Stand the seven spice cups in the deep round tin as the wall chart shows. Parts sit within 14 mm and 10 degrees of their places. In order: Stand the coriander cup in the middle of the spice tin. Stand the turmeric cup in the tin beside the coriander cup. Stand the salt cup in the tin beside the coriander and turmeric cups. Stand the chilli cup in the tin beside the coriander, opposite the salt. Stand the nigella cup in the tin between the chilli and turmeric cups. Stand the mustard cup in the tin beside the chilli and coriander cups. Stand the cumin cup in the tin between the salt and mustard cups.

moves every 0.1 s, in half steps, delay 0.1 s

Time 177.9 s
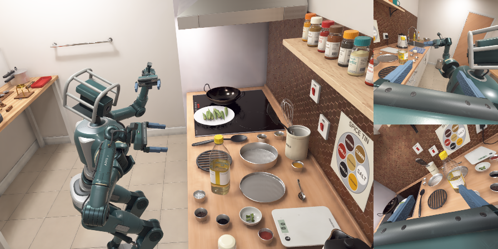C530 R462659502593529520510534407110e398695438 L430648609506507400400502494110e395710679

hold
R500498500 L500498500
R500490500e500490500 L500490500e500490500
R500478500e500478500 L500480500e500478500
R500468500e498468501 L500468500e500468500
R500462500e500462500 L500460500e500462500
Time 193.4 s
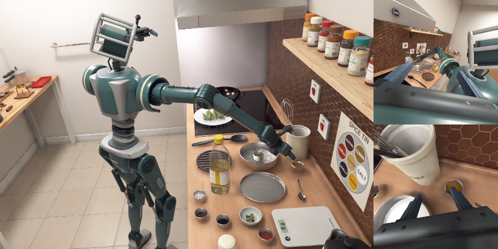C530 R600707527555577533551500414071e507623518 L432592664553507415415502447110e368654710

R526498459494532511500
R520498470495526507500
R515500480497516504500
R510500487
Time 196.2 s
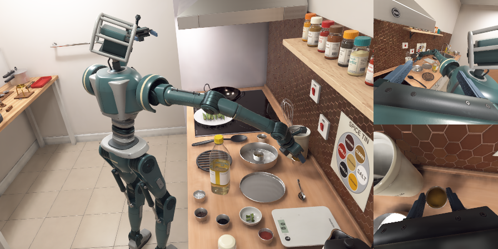C530 R609706521553582523541500409051e513633524 L432592665553507415415502447110e368654710

R418480525500470500500
R407488528502478500500
R403494531502490502500
R403496531502502502500
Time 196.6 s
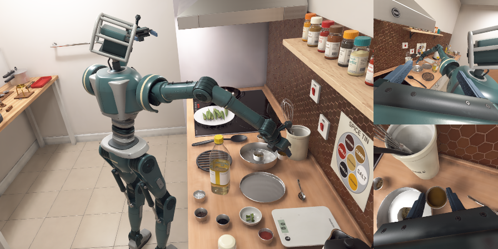C530 R591702526548581533557500418051e507616520 L432592665553507415415502447110e368654710

R404498536500514500500
R406502538500522500500
R409508532500526502500
R414514525502526502500
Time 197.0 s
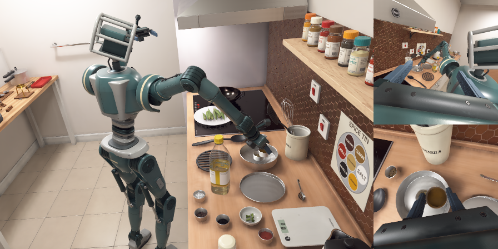C530 R571702533551582527547499412051e495603516 L432592665553507415415502447110e368654710

R429516515502522500500
R450512510502514500500
R475506507500506502500
R493502505
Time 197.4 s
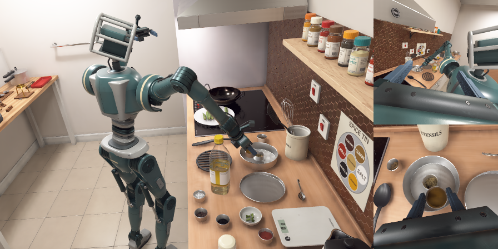C530 R558705536554582520534500406051e486600510 L432592664553507415415502447110e368654710

R503500504
hold
R500500500
hold
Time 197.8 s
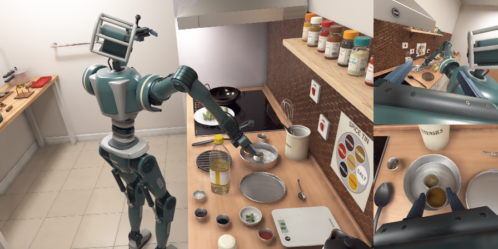C530 R558705536554582519534500406051e487600511 L432592665553507415415502447110e368654710

hold
hold
R502516502
R501534504
R501544504
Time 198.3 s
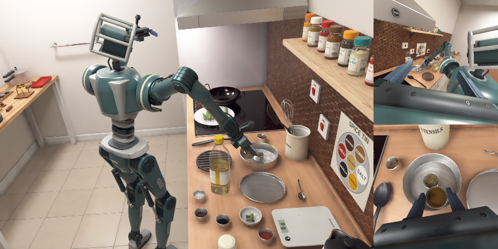C530 R558707537554582519534500406051e487601510 L432592665553507415415502447110e368654710

R500544502
R500536500
R500524500
R500512502
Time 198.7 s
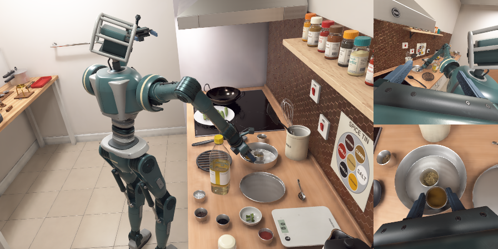C530 R558715537554582519534500406051e489610507 L432592665553507415415502447110e368654710

hold
hold
hold
R500502500500500500510
R500502500500500500505
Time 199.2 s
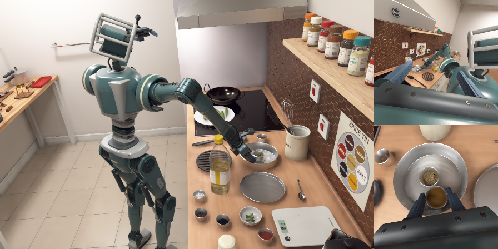C530 R558716537554582519534500406051e490611507 L432592665553507415415502447110e368654710

hold
hold
R500496498
R498478498
R494458499500498500504
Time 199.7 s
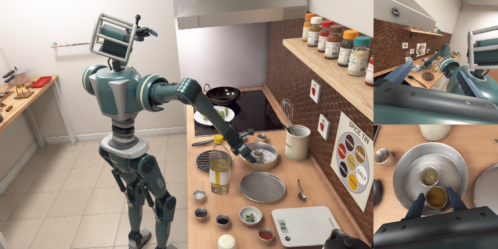C530 R558716537554582519534500406056e490611507 L432592665553507415415502447110e368654710

R478448513500488498500
R460448531502476498510
R444466553502468498500
R440490569503464496500
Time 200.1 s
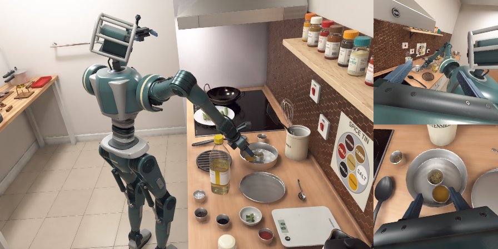C530 R553706540553581524542500409069e484602508 L432592665553507415415502447110e368654710

R443500579503464496500
R447498582505464495500
R446498584507466495500
R446500584507466495500
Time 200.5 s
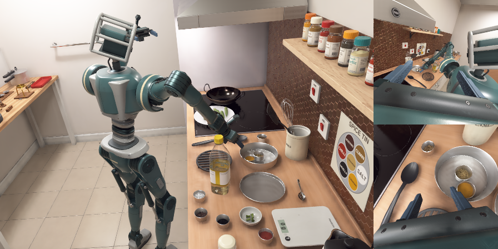C530 R541705556547579538564500423070e480603505 L432592665553507415415502447110e368654710

R444504583509466493500
R440508585511466491500
R437510582511468491500
R440510575511472493500e504556482
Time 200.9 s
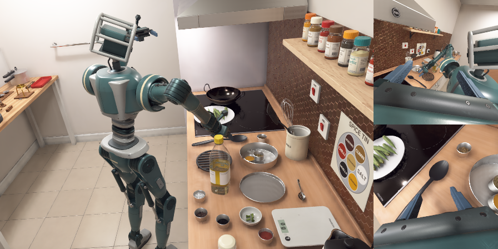C530 R529706573539574554581500441070e480610502 L432592665553507415415502447110e368654710

R452508560511480495500
R466506542506488497500
R481504520
hold
